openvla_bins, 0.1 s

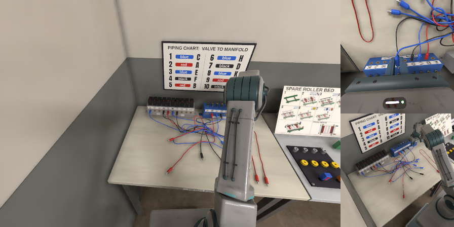R 411 -9 873, 1 60 80, -100 -6 5, 12. Base. Camera 706, 0 -75 -66

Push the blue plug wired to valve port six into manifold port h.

142 131 138 128 128 128 0 128 128 128
